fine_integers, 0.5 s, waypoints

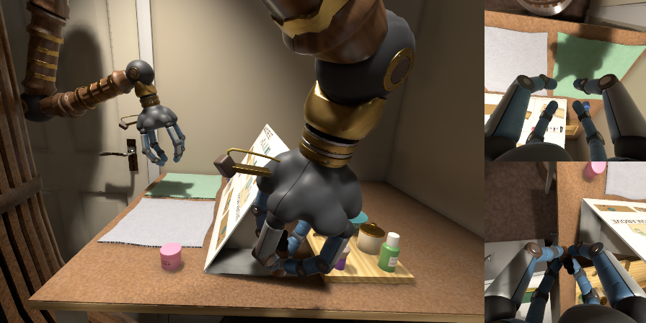R 625 -382 118, -9 28 -95, 81 58 9, 20, tips 0 -19 178, 21 0 178, 0 20 178, -19 0 178. L 393 139 138, 28 -1 -96, -64 74 -19, 52, tips 0 36 179, 36 0 179, 0 -36 179, -35 0 179. Base. Camera 505 -675 349, 17 95 -27, 99 -17 4
62519,-38205,11786,-13147,-25958,-3154,1953,0,-1909,17842,2071,21,17832,-8,2004,17828,-1944,-39,17844,39280,13936,13805,-10308,26872,-1606,5188,0,3587,17886,3560,-4,17872,0,-3562,17871,-3531,-4,17869,0,0,0

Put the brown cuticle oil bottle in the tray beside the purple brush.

74647,-35264,13452,-13249,-26438,-2653,414,0,-102,16739,-530,20,16228,97,-603,16226,667,-38,16233,39300,14004,13781,-10315,26887,-1616,5216,0,3588,17891,3590,-4,17884,0,-3592,17883,-3563,-4,17881,-7,-3,-4
